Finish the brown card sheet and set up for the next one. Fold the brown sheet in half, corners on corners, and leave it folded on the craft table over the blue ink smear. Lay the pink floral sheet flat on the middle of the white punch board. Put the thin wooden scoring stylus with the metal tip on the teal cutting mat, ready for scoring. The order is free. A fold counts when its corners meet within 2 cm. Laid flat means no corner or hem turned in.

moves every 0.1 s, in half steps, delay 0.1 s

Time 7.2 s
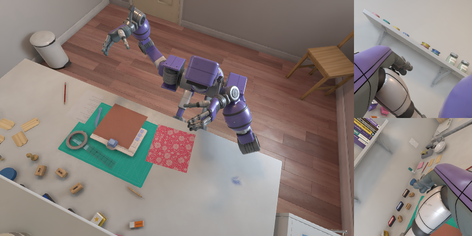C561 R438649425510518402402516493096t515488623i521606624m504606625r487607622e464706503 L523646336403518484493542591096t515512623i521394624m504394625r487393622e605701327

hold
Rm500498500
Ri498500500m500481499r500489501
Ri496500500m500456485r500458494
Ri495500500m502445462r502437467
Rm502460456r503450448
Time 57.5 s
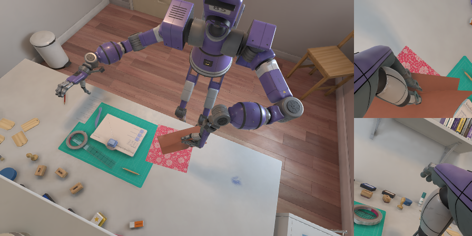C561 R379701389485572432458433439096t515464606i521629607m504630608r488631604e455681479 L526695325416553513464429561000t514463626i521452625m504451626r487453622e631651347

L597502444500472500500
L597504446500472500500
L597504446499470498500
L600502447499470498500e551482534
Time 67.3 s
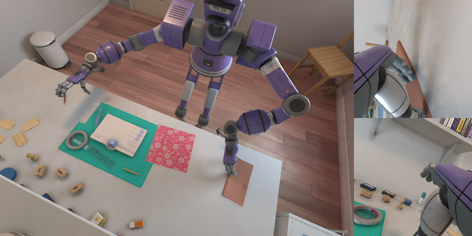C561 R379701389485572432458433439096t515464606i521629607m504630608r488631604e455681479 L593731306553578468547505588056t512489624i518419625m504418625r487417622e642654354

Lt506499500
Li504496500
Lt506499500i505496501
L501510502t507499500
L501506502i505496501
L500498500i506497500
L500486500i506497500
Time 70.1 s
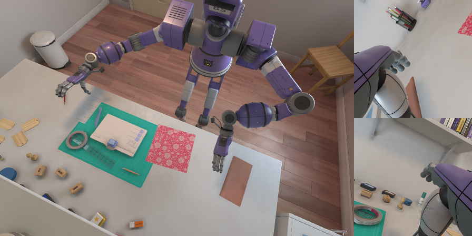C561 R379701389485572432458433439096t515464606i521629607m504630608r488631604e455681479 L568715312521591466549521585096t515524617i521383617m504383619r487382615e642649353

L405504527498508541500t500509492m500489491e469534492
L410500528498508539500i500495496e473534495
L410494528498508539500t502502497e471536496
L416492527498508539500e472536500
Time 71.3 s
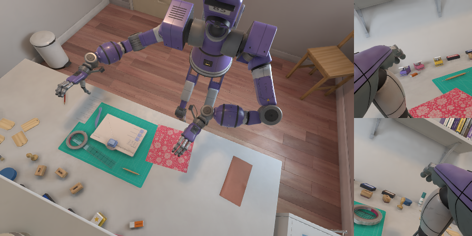C561 R379701389485572432458433439096t515464606i521629607m504630608r488631604e455681479 L514711329442573465527558577096t515537606i521370607m504370608r487370605e623673353

L468526516499504520500
L484536508500502511500
L493540503500500504500
L498536501
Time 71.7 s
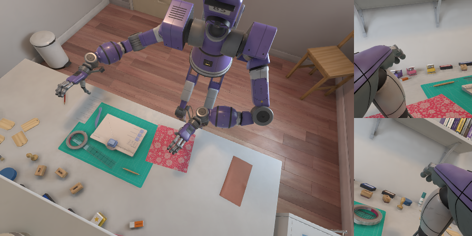C561 R379701389485572432458433439096t515464606i521629607m504630608r488631604e455681479 L508716332433566466522561576096t515537606i521370607m504370608r487370605e618680357

L500528500
L500516500
L502510499
hold
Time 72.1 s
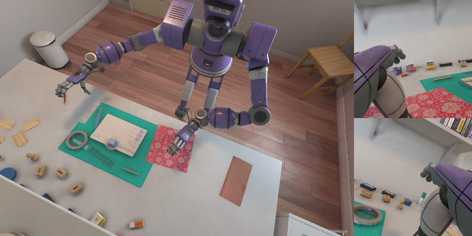C561 R379701389485572432458433439096t515464606i521629607m504630608r488631604e455681479 L508721332432565466521562576096t515537606i521370607m504370608r487370605e617684359

hold
L500500500
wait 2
L500502500
L500504500
L500504500
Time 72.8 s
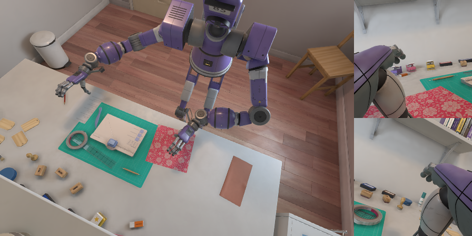C561 R379701389485572432458433439096t515464606i521629607m504630608r488631604e455681479 L508721332432565466521561576096t515537606i521370607m504370608r487370605e617684359

L501504504
L505504513
L510504526
L515502535t499500500
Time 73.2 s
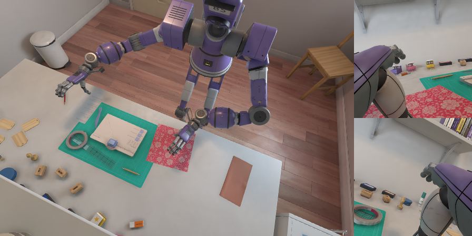C561 R379701389485572432458433439096t515464606i521629607m504630608r488631604e455681479 L509722334432565466521561576096t516536606i521370607m504370608r487370605e617684360

L518504542
L521504544
L519504544
L519504544t498501499
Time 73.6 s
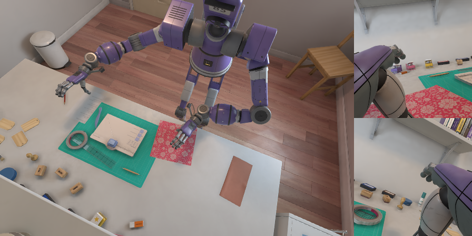C561 R379701389485572432458433439096t515464606i521629607m504630608r488631604e455681479 L512722342433566466521561576096t516535607i521370607m504370608r487370605e621687363

L520504546
L520504546t497502498
L519504544
L513504536
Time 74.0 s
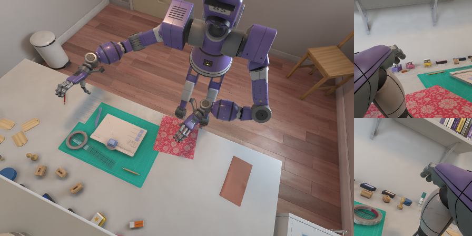C561 R379701389485572432458433439096t515464606i521629607m504630608r488631604e455681479 L516722351433566466521561576096t516535607i521370607m504370608r487370605e624689366

L510504526t498502498
hold
hold
hold
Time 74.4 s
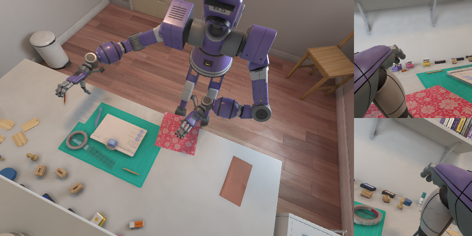C561 R379701389485572432458433439096t515464606i521629607m504630608r488631604e455681479 L518722355433566466521561576096t515536606i521370607m504370608r487370605e626691369

L502500499t498502499
L503494501
L503482507494500502500
L504472518491498504500e499500503
L507468536487496505500t500499500e498508511
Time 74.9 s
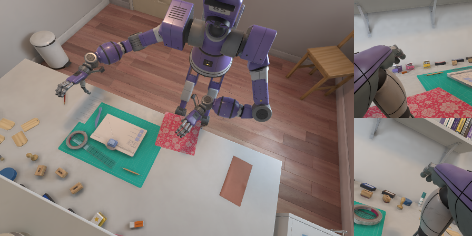C561 R379701389485572432458433439096t515464606i521629607m504630608r488631604e455681479 L518720356432565465521563575096t513537606i521370607m504370608r487370605e627690369

L512470555482496504500t502497503i500503503m500503503r500502502e498518522
L518484577484496504500t502491507i500509507m500508507r500508507e498530535
L522496586488498502500t501488509i500513510m500512510r500512510e498534541
L518518581493500503500t500490507i500513509m500512509r500512509e497532544
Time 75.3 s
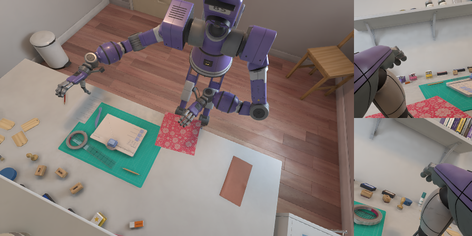C561 R379701389485572432458433439096t515464606i521629607m504630608r488631604e455681479 L521715368432559457517571569096t515531611i521376612m504375613r487374609e626694373

L516540571t500493505i500512508m500513508r500512508e497528544
L511558545t500496503i500511507m500513507r500512507e496520534
L507568523t500496502i500511506m500512505r500512505e494516524
L505562502t500496502i500512504m500511503r500511503e494510513
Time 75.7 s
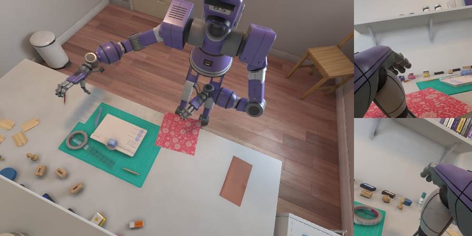C561 R379701389485572432458433439096t515464606i521629607m504630608r488631604e455681479 L524723380431557455516573567096t515522618i521390622m504391624r487390620e626699381

L503548492t500494503i500512502m500510501r500510501e495504504
L503530484t500492504i500510500m500512500r500512500
L503516480t500493504i500511500m500512500r500512500
L505508479t500490503i500512500m500512500r500512500
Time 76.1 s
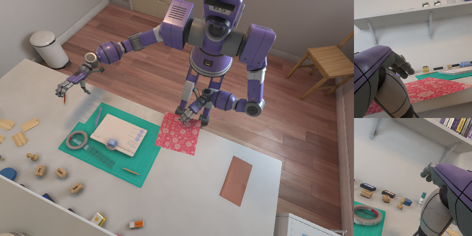C561 R379701389485572432458433439096t515464606i521629607m504630608r488631604e455681479 L525732379431557455516573567093t515514622i521406625m504406625r487405621e625701383

L504506482t500490502i500513500m500512500r500513500
L501504487t500491501i500506500m500510500r500510500
L501502491t500490500i500505500m500505500r500505500
Lt500488500i500503500m500503500r500502500
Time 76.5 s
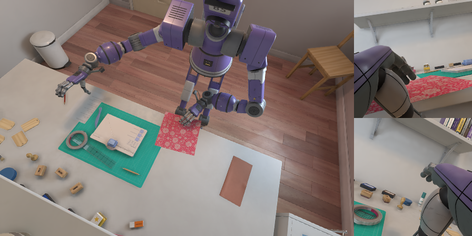C561 R379701389485572432458433439096t515464606i521629607m504630608r488631604e455681479 L525733375431557455517572567068t515502624i521419625m504420625r487420621e626699381

Lt500488500r500501500
Lt500488500
Lt500491500i500506499m500503499
Lt500499500i500501500m499500500
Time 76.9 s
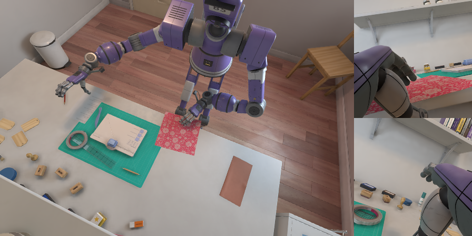C561 R379701389485572432458433439096t515464606i521629607m504630608r488631604e455681479 L526733375431557455517572567051t515487624i521422625m504422625r487421621e626699381

Lt500496500i500503500m500503500r500504500
L500496500t500496500i500504501m500504501r500505500
L500492500t500495500m500505500r500505500
L501486502t500495500i500505500m500505500r500505500
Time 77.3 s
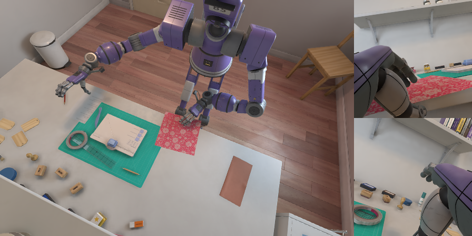C561 R379701389485572432458433439096t515464606i521629607m504630608r488631604e455681479 L526733375431557455517572567041t515483624i521427626m504426626r487425621e626699381

L501480502t500496500i500506500m500506500r500505500
L499474503t500496500i500506500m500505500r500505500
L499472503t500495500i500506500m500505500r500505500
L500472504t500495500i500506500m500506500r500505500
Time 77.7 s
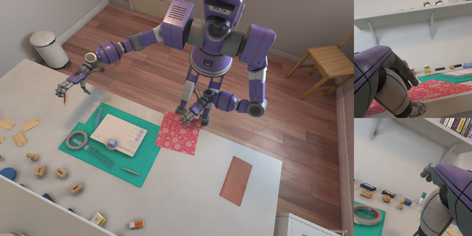C561 R379701389485572432458433439096t515464606i521629607m504630608r488631604e455681479 L525728376431557455517572567030t515478625i521434626m504432625r487431621e627699381

L501476502t500495500i500506500m500505500r500505500e500496494
L501480502t500495500i500506500m500506500r500505500e499496492
L500482500t500495500i500506500m500506500r500505500
L500484500t500495500i500507500m500506500r500505500
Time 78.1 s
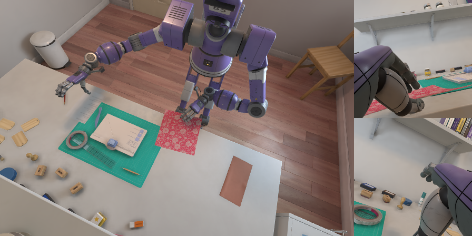C561 R379701389485572432458433439096t515464606i521629607m504630608r488631604e455681479 L526724376431557455517572567017t515472625i521441626m504439626r487437622e628698380

L500484500t500495500i500507500m500506500r500505500
L500486500t500495500i500507499m500506500r500505500
L500490500t500494500i500507498m500506500r500505500
L500492500t500494500m500506500r500505500
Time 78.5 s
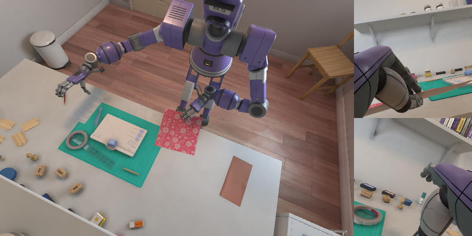C561 R379701389485572432458433439096t515464606i521629607m504630608r488631604e455681479 L526721376431557455517572567003t515466625i521450626m504447626r487443622e628697379

Lt500494499m500506499r500505500
L500498500t500493499r500505500
Lt500492499r500505500
Lt500492498r500504500
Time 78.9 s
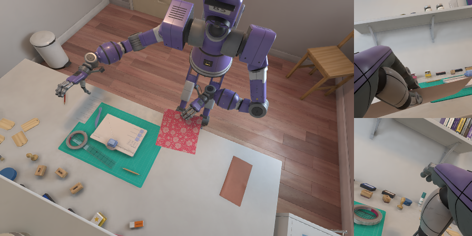C561 R379701389485572432458433439096t515464606i521629607m504630608r488631604e455681479 L526720376431557455517572567000t515463625i521450625m504451626r487450622e628697379

Lt501487496i499507498m501505498
Lt501485495i499509497m501506497
hold
hold
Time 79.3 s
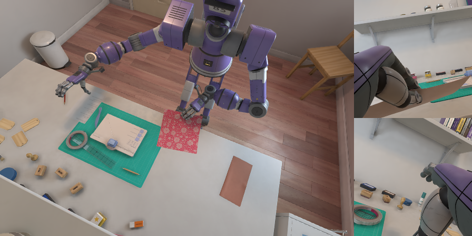C561 R379701389485572432458433439096t515464606i521629607m504630608r488631604e455681479 L526720376431557455517572567000t515462625i521451625m504452626r487453622e628697379

L500500500
hold
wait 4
L499488496
L498474490
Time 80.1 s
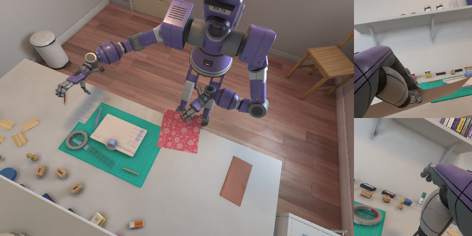C561 R379701389485572432458433439096t515464606i521629607m504630608r488631604e455681479 L526720376431557455517572567000t515462625i521451625m504452626r487453622e628697379

L497452482498500501500e501486480
L495434474496500501500e500480472
L489414466494504502500e501472463
L486404456493508503500e505462456
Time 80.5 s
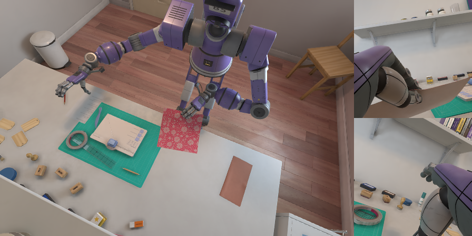C561 R379701389485572432458433439096t515464606i521629607m504630608r488631604e455681479 L525709372431556455516574566000t515462625i521451625m504452626r487453622e629695376

L480400452491514504500e506450447
L477402449491518504500e506440442
L469408452489522504500e504438443
L462412455489524504500e499438447
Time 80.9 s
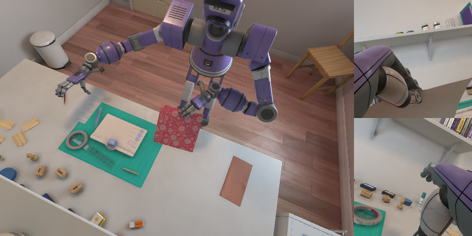C561 R379701389485572432458433439096t515464606i521629607m504630608r488631604e455681479 L520689362425552459521578559000t515462625i521451625m504452626r487453622e630685366

L446428465491524504500e479450455
L430450479494520502500e455468461
L411472495496518501500e428486467
L398488507498518501500e411498474
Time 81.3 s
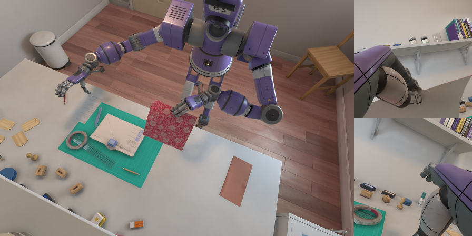C561 R379701389485572432458433439096t515464606i521629607m504630608r488631604e455681479 L508675357418548468528581551000t515462625i521451625m504452626r487453622e626675356

L390498514500516500500e399506482
L389500516500512500500e396506490
L387500517e389506501
L389500516e386508511
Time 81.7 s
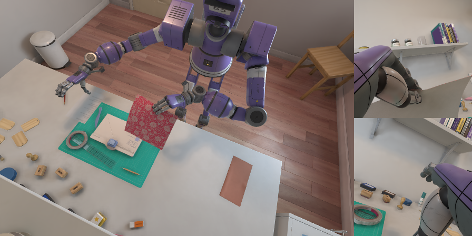C561 R379701389485572432458433439096t515464606i521629607m504630608r488631604e455681479 L485675360415548476533582547000t515462625i521451625m504452626r487453622e606675352

L387500519499496503500e383510523
L387502519499492503500e380510534
L393506521498488501500e387508545
L406514523498488501500e399510551
